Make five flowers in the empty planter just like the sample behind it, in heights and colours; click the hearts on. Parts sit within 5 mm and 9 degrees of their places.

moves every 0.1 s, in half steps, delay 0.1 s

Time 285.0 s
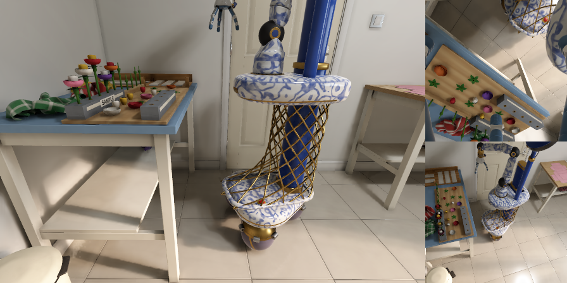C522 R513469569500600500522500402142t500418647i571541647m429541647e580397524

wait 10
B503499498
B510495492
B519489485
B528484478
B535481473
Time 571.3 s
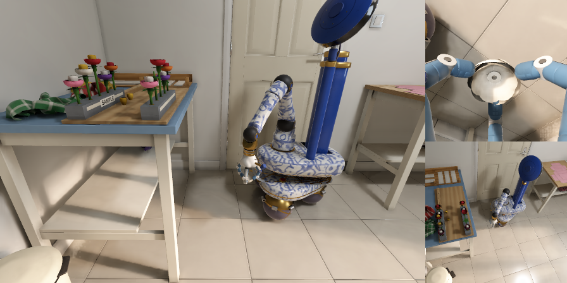C522 R547648486500600499402500481048t500466636i527515633m472515633e591536530

R500390500
R501412498
R501438498
R500466500
hold
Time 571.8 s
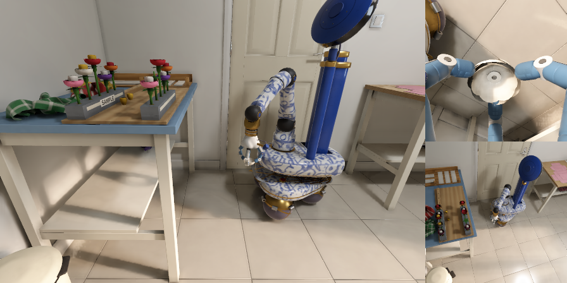C522 R547625486500600500402500482048t500466636i527515633m472515633e597528540

hold
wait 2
R500496500
R500490500e506492496
R500484500e506484496
R500478500e501476498
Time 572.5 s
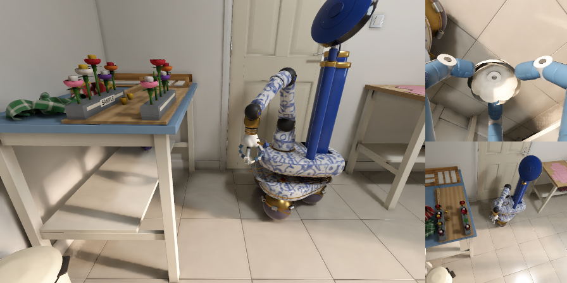C522 R547623486500600500402500482048t500466636i527515633m472515633e598528540

R500472500e500470500
R500466500e500464500
R500460500e500460500
R500454500e502458501
R500448500i497496499m504499499e503458503
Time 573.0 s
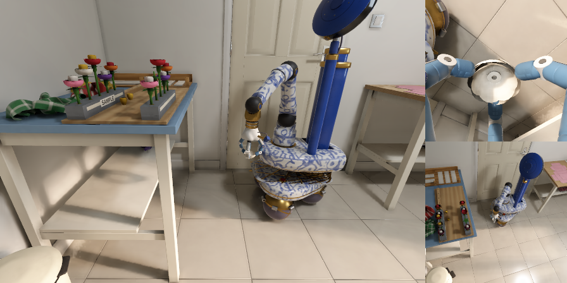C522 R547615486500600500402500482048t500466636i527515633m472515633e598519539

R500450500e501458503
R500456500e499458502
R500458500e500458500
R500460500e500460500
R500460500e500460500
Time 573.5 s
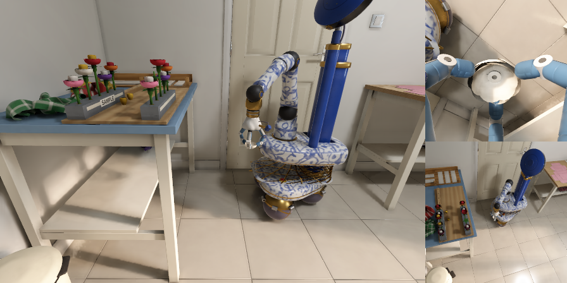C522 R547602486500600500402500482048t500466636i528515633m473516633e598507540

R499458502e500460500
R500460500e500460500
R500462500e500460500
R500460500e500460500
R500458500e500460500
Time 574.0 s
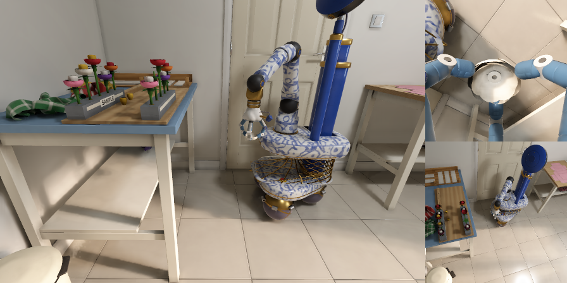C522 R547591486500600500402500482048t500466636i528515633m473516633e598497540

R500460500i495498499m503497499e500460500
R500462500e500460500
R500458500e500460500
R500456500e500458500
R500460500e500458500
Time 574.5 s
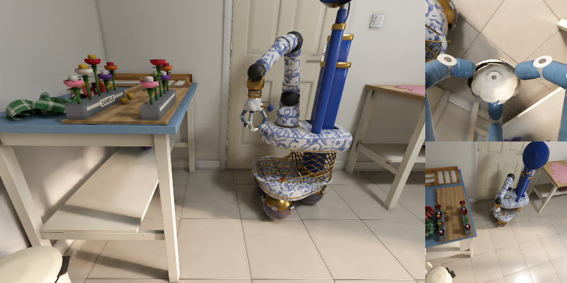C522 R547580486500600500402500482048t500466636i527515634m472515633e598486540

R500462500e500458500
R500458500e500458500
R500456500e500458500
R500458500e500458500
R500458500e502458501
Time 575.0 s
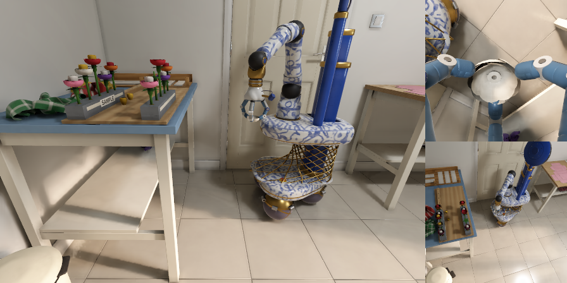C522 R547569486500600500402500482048t500466636i527515634m472515633e598474540

R500458500e500458500
R500456500i497497498e500458500
R499458502e500458500
R500458500e500458500
R500458500e500458500
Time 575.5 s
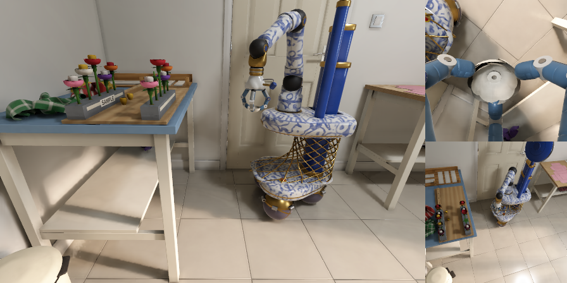C522 R547557486500600500402500482048t500466636i527515633m472515633e598463540

R500456500e500458500
R500458500e500458500
R500456500e500458500
R500458500e500458500
R500458500e500458500
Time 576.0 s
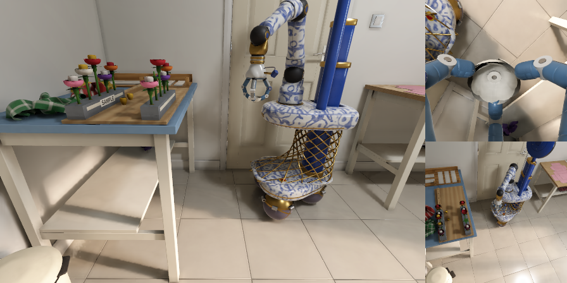C522 R547546486500600500402500482048t500466636i527515633m472515633e598451540

R500460500e500458500
R500458500e500458500
R499458502e502458501
R499458502e502458501
R500460500e500458500
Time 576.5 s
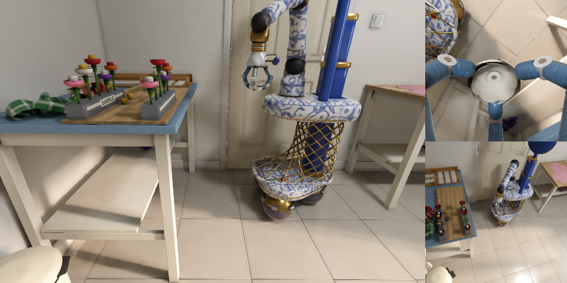C522 R547534486500600500402500482048t500466636i527515633m472515633e598440540

R500466500e498460499
R500470500e499462497
R500476500e499470497
R500484500e500480500
R500490500e502490501
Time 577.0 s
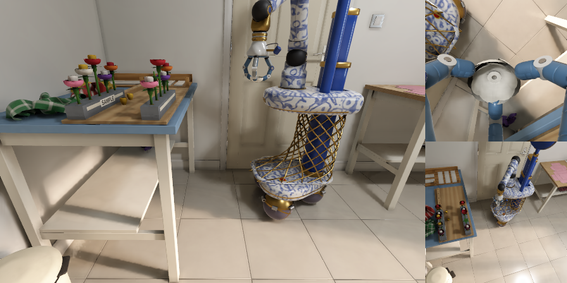C522 R547526486500600500402500482048t500466636i527515633m472515633e598430539

hold
hold
hold
R500496500
R500488500e499490502
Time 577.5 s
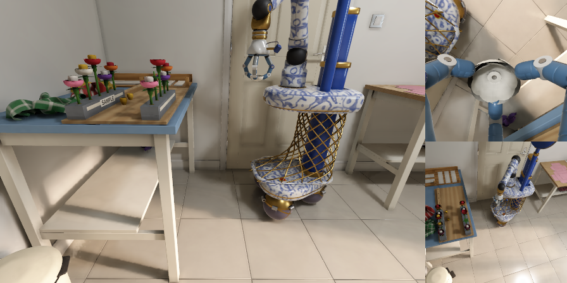C522 R547524486500600500402500482048t500466636i527515633m472515633e598428539

R500474500e499476502
R499462502e502462501
R500452500e501456503
R500446500e503454503
R500450500e501456503
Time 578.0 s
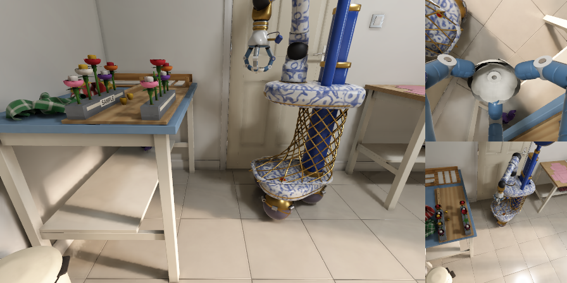C522 R547515486500600500402500482048t500466636i527515633m472515633e598421539

R502458501e500458500
R500458500e500458500
R500458500e500458500
R500458500e500458500
R500456500e500458500
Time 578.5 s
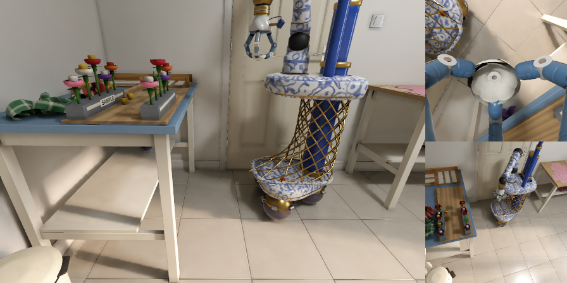C522 R547504486500600500402500482048t500466636i527515633m472515633e598410540

R500458500e500458500
R500462500e500458500
R500470500e499460497
R500482500e499474497
Re501490498
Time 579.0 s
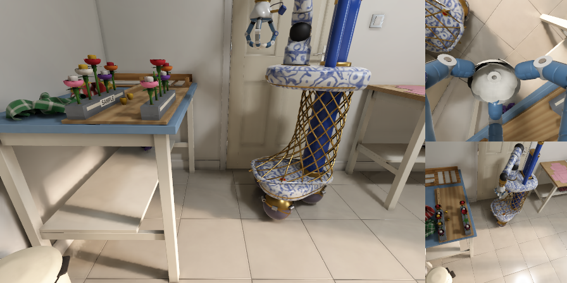C522 R547493486500600500402500482048t500466636i527515633m472515633e598398539

hold
hold
E498498
E482487
E458469
E439455
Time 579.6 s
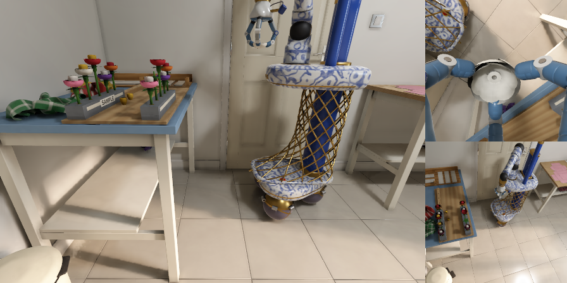C522 R547493486500600500402500482048t500466636i527515633m472515633e598397539

E440455
E460470
hold
hold
hold
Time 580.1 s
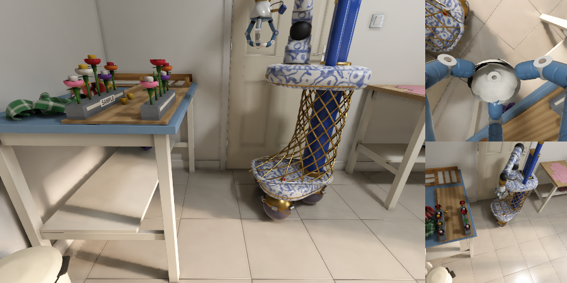C522 R547493486500600500402500482048t500466636i527515633m472515633e598397539

hold
hold
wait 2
B503501500
B508503500
B513505500
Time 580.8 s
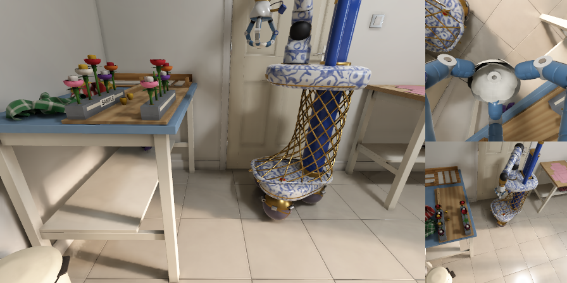C522 R546493485500600500402500482048t500466636i527515633m472515633e598397539

B518507500
B523509500
B528511500
B532513500
B536514500
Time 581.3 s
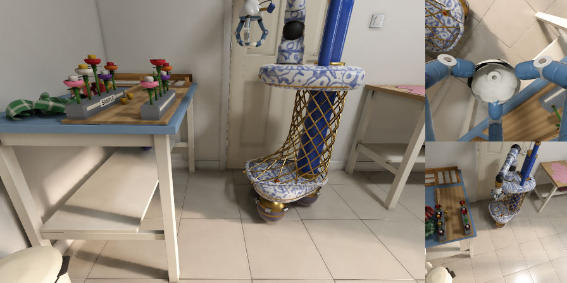C522 R534493481500600500402500482048t500466636i527515633m472515633e587397535

B539515500
B542516500
B544517500
B545518500
B546518500
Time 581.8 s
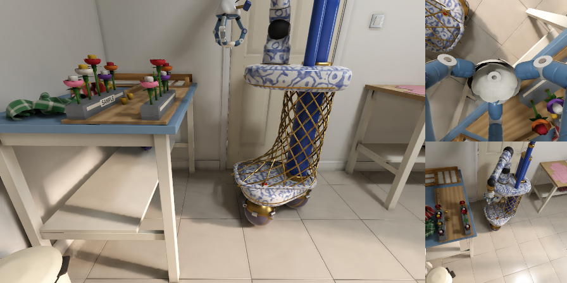C522 R514493473500600500402500482048t500466636i527515633m472515633e565397526

B548519500
B548519500
B547518500
B546518500
B544517499
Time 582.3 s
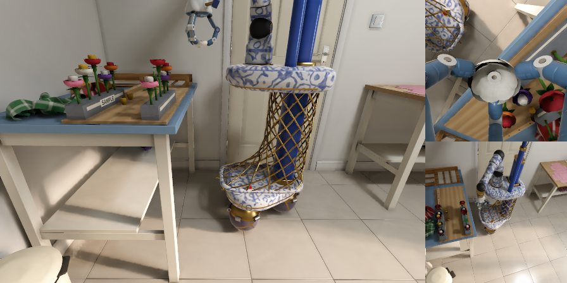C522 R486493461500600500402500482048t500466636i527515633m472515633e540397516

B542516500
B539515500
R502498502 B536514500
B533513500
B529511500
